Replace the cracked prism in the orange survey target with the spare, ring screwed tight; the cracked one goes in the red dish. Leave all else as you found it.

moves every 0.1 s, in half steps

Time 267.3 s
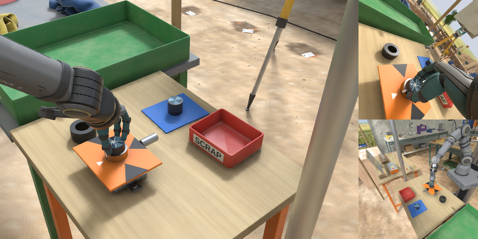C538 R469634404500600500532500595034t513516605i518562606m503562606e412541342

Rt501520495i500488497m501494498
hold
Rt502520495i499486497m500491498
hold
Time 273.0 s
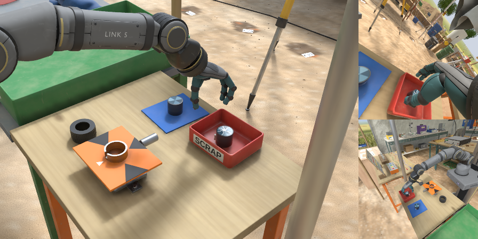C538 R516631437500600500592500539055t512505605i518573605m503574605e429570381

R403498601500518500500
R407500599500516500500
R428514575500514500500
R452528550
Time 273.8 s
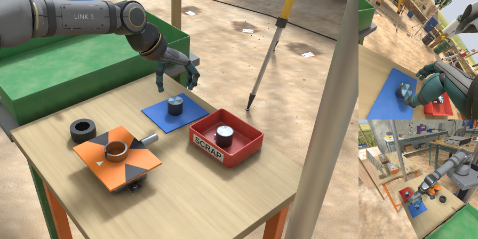C538 R498635456500600500596500528056t512505605i518573605m503574605e419573392

hold
R500522498
R500544498
R500558498
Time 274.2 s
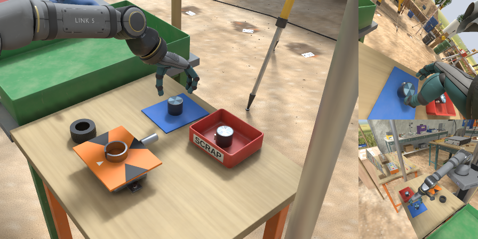C538 R498639456500600500596500529056t512505605i518573605m503574605e419574392

R500556498
R501540496
hold
R500508498
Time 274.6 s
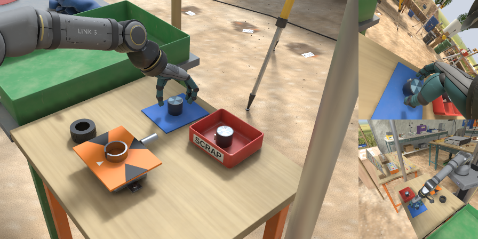C538 R498645455500600500596500529056t512505605i518573605m503574605e419576393

Rt500503500i500497500m500497500
Rt500509500i500491500m500492500
Rt500512500i500488500m500488500
Rt500511500i500488500m500488500
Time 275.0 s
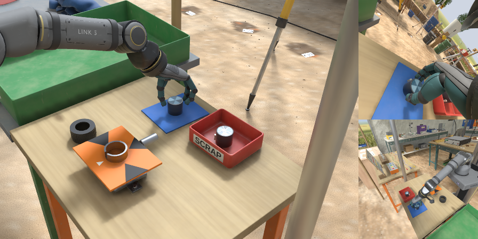C538 R498645456500600500596500529039t512513605i518564605m503565606e419577393

Rt500510500i500495500m500489500
Rt500499500i500495500m500494500
Rt500503499i499497499m501499499
Rt501512497i499492498m501497498
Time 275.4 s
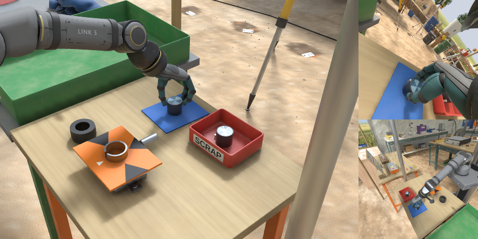C538 R498645456500600500596500529034t513514605i518559605m503561606e419577393

Rt502521495i499490497m501496498
Rt502521495i500489497m500494498
Rt501521495i500487497m500492498
Rt501517496i500489497m500493498
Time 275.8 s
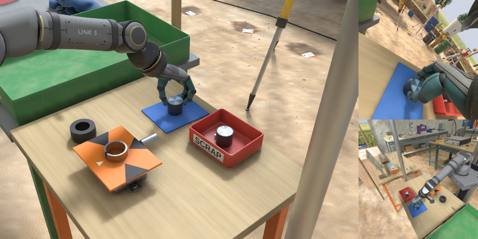C538 R498645456500600500596500529031t513517604i518559605m503561605e419577393

Rt500514497i499491498m500494498
Rt501514497
hold
hold
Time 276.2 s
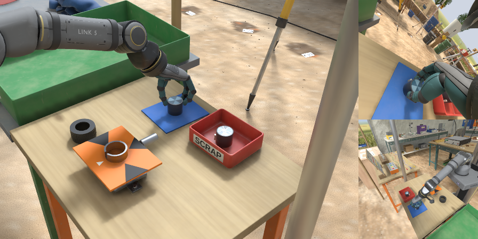C538 R498645456500600500596500529031t513516604i518559605m503561605e419577393

hold
hold
R501496496
hold
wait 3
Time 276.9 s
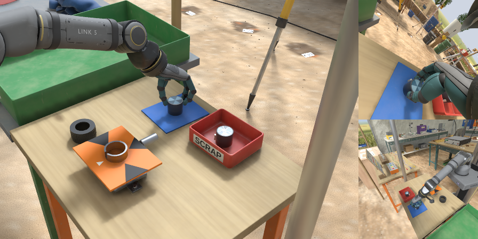C538 R498645455500600500596500529031t513516604i518559605m503561605e419576393

R500470498
R499440498500498498500
R493408486500482498500
R483398469500460500500
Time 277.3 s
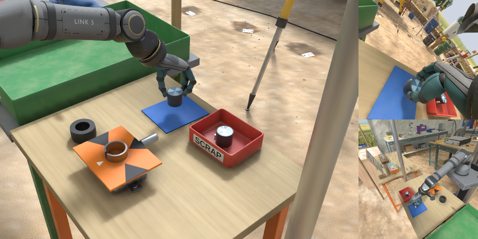C538 R498636455500600500595500532031t513516604i518559605m503561605e418573392

R472418446500430502500t500517497i500490498
R463448427500406502500t500519495i500488497m501493498
R453474416500388502500t500521495i499487497m501492498
R449486415500380500500
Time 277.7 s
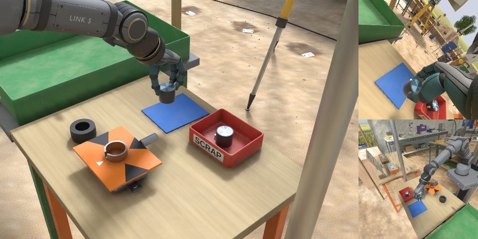C538 R492629444499600499569502572031t512517604i518559605m503561605e421557376

R447488415502376499500t502520495
R449490415502376499500
R449490413504376499500
R449492413504374501500e544522422
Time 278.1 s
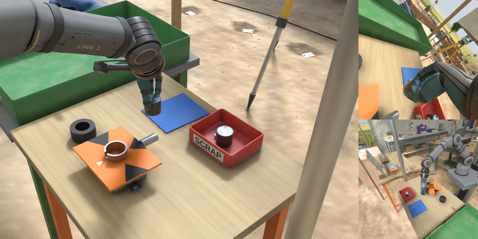C538 R484628431501600498511501599031t512517604i518559605m503561605e430554356

R450494411503374503500
R450496411503374505500
R452496410501376504500
R452496410501378504500
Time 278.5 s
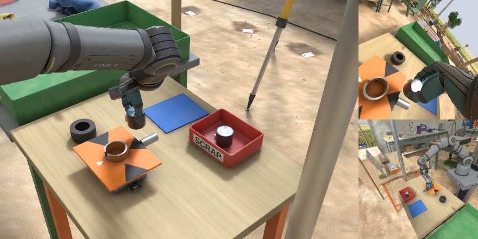C538 R476627418501600500447501585031t512517604i518559605m503561605e435558348

R454498412500382502500
R456500419500390502500
R465506434500412502500
R475512452499436504500
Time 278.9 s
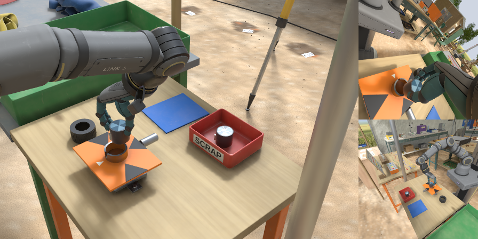C538 R470627406501600501410501544031t512517604i518559605m503561605e437561347

hold
R493508486
hold
hold
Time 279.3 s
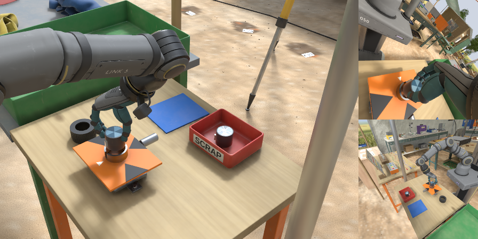C538 R469629404500600500406500534031t512517604i518559605m503561605e438562347

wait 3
R500502498
R501504496
R501510496
R501516496
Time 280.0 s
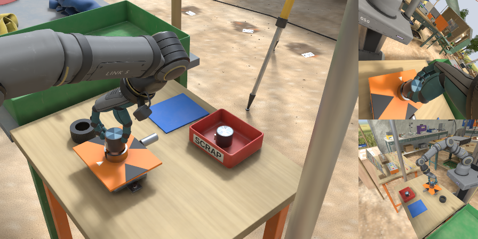C538 R469629403500600500406500534031t512517604i518559605m503561605e438562347

R500522498
R500524498
R500524498
R500520498
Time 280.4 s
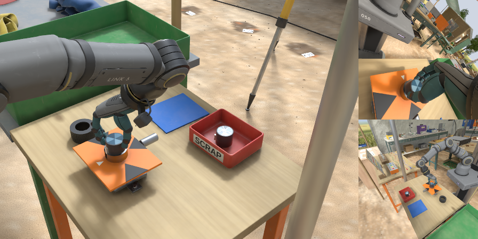C538 R469633403500600500406500534031t512517604i518559605m503561605e439563347

hold
hold
hold
hold
Rt502516497i500490498m500494499
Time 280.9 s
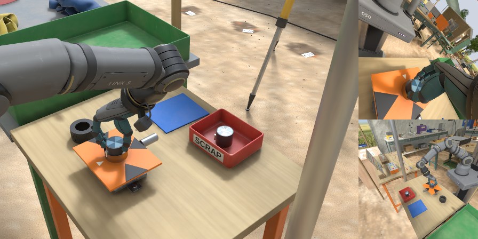C538 R468635403499600500406500534031t512517604i517559605m503561605e440564347

Rt501505499i500497499m500498499
Rt500499500i500501500m500501500
Rt500498500m500501500
Rt500498500i500501500m500502500
